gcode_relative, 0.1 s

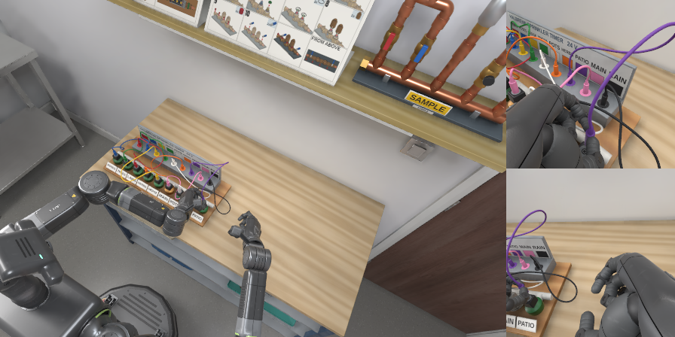R 526 -311 1034, 5 69 -72, 100 -9 -2, 14, tips 17 27 106, 17 68 108, 6 43 74, -10 41 66, -21 39 60. L 580 -138 959, 57 -37 -73, -57 -82 -3, 2, tips 18 -34 106, 18 -56 108, 7 -45 63, -10 -43 56, -22 -42 51. Base. Camera 132 -484 2035, 53 19 -83, 48 -87 10

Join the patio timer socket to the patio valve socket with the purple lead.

T2 G91 G1 X-3.1 Y0.4 Z-0.1 A0.0 B0.0 C0.0 S0.0
